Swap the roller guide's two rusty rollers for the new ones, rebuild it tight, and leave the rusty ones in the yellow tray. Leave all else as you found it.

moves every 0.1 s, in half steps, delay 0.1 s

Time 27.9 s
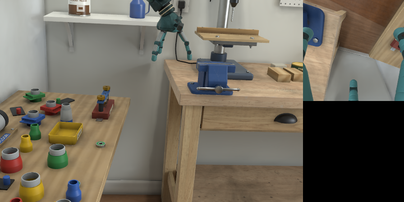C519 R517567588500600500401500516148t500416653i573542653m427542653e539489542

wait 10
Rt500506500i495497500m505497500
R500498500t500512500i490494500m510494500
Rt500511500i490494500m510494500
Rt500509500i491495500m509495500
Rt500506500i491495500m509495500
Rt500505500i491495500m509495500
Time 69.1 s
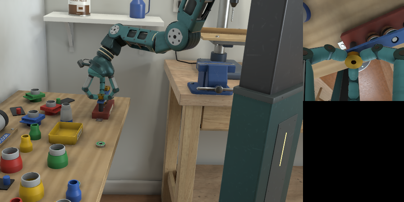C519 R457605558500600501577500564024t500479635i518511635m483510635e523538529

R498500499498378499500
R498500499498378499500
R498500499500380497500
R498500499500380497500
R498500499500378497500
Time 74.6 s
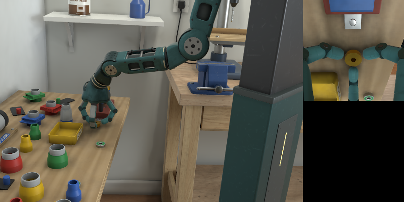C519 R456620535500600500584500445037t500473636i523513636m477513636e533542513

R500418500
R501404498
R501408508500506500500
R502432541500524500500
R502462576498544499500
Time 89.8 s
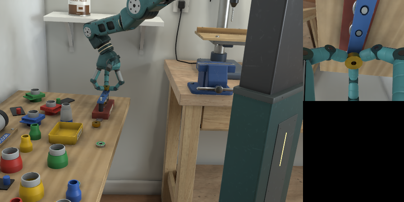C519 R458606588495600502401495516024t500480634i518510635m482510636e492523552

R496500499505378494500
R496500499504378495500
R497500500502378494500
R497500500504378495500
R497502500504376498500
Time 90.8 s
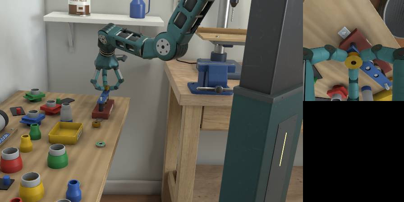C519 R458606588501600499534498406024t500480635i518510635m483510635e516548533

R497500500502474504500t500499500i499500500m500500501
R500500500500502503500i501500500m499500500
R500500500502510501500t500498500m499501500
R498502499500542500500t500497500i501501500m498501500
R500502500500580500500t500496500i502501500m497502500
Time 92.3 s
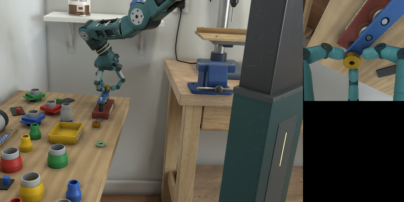C519 R458606588495600504401495512035t500474636i522513636m477513636e492524551

R502498501495620506500
R502500501494618505500
R502498501492618504500
R503502500492618504500
R501502498493618503500
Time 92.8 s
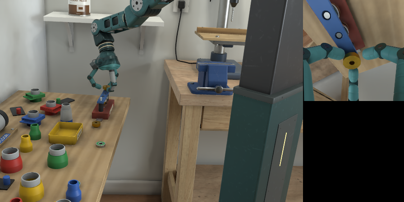C519 R458606588496600505466494594035t500474636i522513636m477513636e498522559

R501500498492618501500
R503500500493618500500
R503502500493620500500
R501502498496620499500
R501502498496618499500
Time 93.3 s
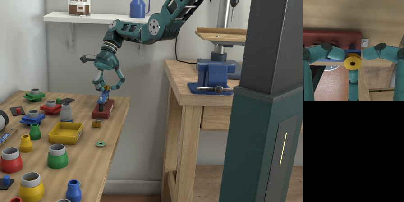C519 R458606588500600501569499573035t500474636i522513636m477513636e513539550

R501500498497618500500
R501500498500618500500
R501500496500616500500t500505500i496498500m504498500
R500500497500612500500
R498500499502588501500i496498500m504498500
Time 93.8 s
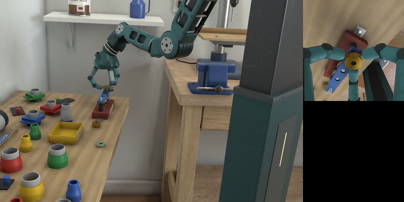C519 R458606588501600500597499475029t500478636i520512636m480512636e521549537

R497500500502546501500t500498500i496498500m504498500
Rt500499500i498499499m502499499
Rt500502499i495497497m505497497
Rt500506497i491495494m508495494
Rt500507496i490494493m510494493
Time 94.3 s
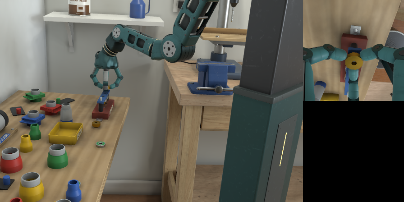C519 R458606588500600500590500456025t500479635i518511636m482511636e522550534

R498500499500496500500t500504498i492495495m508495495
R500498500500460500500t500504498i491495495m509495495
R501498498498418499500i491495494
R500500500498392499500t500503498i492496495m507496495
R500498500500382500500t500504498i491495495m508495495
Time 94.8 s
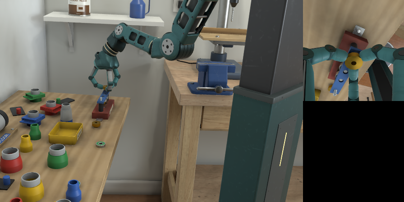C519 R458606588501600500600499504024t500480635i518510635m482510635e520547540

R500498500500380503500
R499498502502380501500
R499498502503380502500
R499498502505380504500
R499498502506380502500i491495494
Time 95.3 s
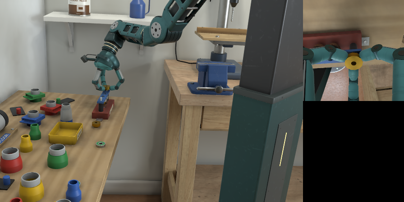C519 R458606588498600502541499591024t500480635i518510636m482510635e509535554

R499498502507378500500
R497498500508380499500
R497498500510380497500
R497498500510378497500
R497498500509378494500
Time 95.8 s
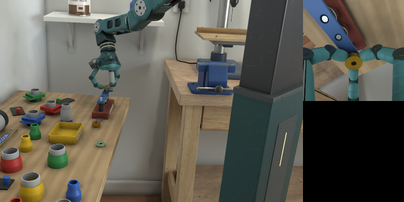C519 R458606588494600504446494584024t500480635i518510636m482510636e497522559

R497498500509378494500
R497498500507378493500
R497498500506378492500
R496500502505378494500
R497500500504378495500
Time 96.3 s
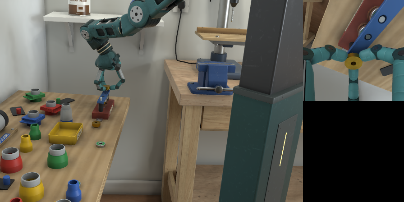C519 R458606588497600501403497478024t500480635i517510635m482510636e495529547

R497498500504378495500
R497498500504378495500
R497498500504378498500
R497498500503378500500
R498498499502378501500
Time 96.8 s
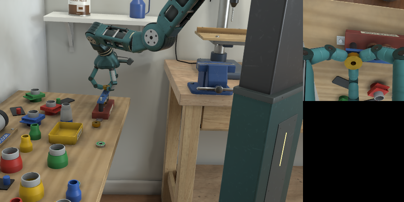C519 R458606588501600498476498403024t500480635i517510635m482510636e509544535

R498498499503382502500
R498498499503386502500
R497498500504414505500t500502499i496498498m504497498
Rt500500501i499500500m500500501
R498498499503496502500t500499500i501500500m499500500
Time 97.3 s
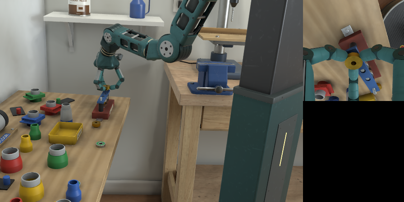C519 R458606588500600500554500416025t500479635i518511636m482510636e519550532

R498500499502506501500t500498500m499501500
R498500499500532500500t500498499i501501499m498501499
R498500499500574500500t500497499i502501499m497501499
R498500499500602500500t500497500
R499498502500614500500t500498500i502501500m498501500
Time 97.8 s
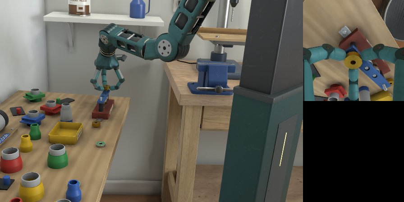C519 R458606587500600500520500402031t500476635i520512636m479512635e517549532

R498498503502618501500
R496500502502620501500t500500501
R499500502500620503500t500499501i501501501
R500498500501620506500m499501501
R500498500501618506500
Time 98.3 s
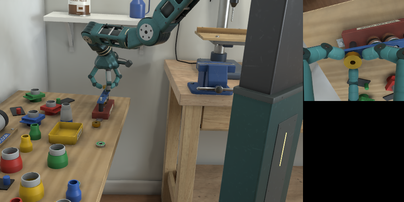C519 R458606588497600501416498446035t500474636i522513636m478513636e499535542

R499498502501618506500
R500498503498618506500
R503500502497620508500
R502500501495620506500
R503500500494618505500
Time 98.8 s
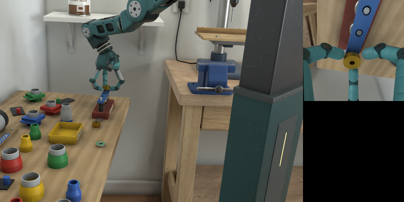C519 R458606588495600505413493550036t500474636i522513636m477513636e492519556

R502498501494618505500
R503500500492618504500
R500500500492618504500
R500500500492618501500
R503502500493618500500
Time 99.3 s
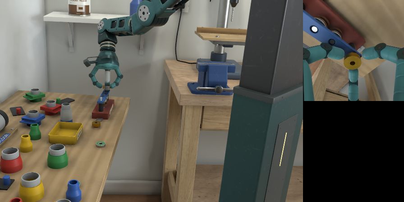C519 R458606588497600504494496600036t500474636i522513636m477513636e501526558

R503502500493620500500
R501502498494620501500
R501500498496618499500
R501500498497618498500
R500500497498618499500
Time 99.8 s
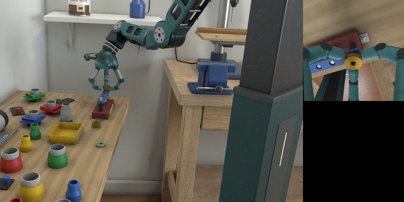C519 R458606588500600500591500541036t500474636i522513636m477513636e517544545

R500500497500616500500t500505500i496498500m504498500
R501500498502612501500
R498500499502596501500t500505500i496498500m504498500
R498500499502556501500t500503500i496497500m504497500
Rt500500499i497499498m502499498
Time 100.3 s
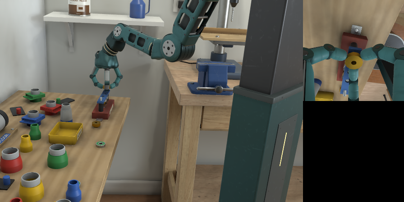C519 R458605588500600500590500457027t500479636i519511637m481511637e522550535

R500500500500502500500t500502498i494496496m506497496
Rt500504497i491495494m508495494
R498500499500486500500t500503498i493496496m506496496
R498500499500446500500
R500500500498410499500
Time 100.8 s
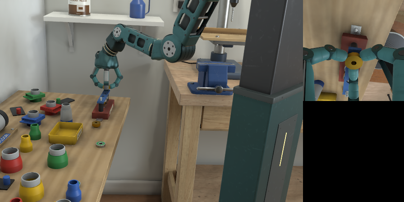C519 R458606588500600500596500471025t500479635i518510636m482510636e522549536

R500500500498390499500i493496496
R500500500500382500500t500504498i492495495m507496496
R500500500502378501500i491495494m508495495
R499500502503378502500
R499498502503380502500t500504498
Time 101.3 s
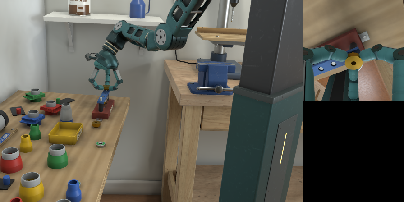C519 R458606588500600502571499570024t500480635i518510635m482510635e514540549

R499498502504380501500m508495495
R497500500506380502500m508495495
R497498500507380500500m508495495
R497498500508378499500m508495495
R497498500510380497500m508495495
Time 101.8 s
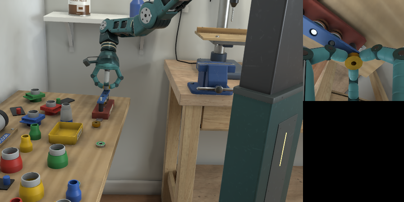C519 R458606588495600504470495595024t500480634i518510636m482510635e499524559

R497498500508380496500
R497498500508378496500
R497498500507378493500
R497498500507380493500
R497500500505380494500
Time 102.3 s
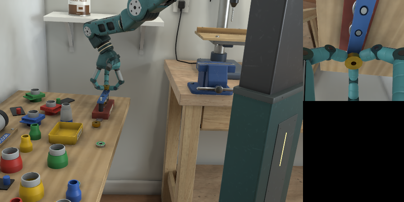C519 R458606588495600502401495516024t500480635i517510635m482510636e493524552

R497500500505378494500
R497498500505378494500
R497498500504378495500
R497500500502378497500
R497500500501378498500
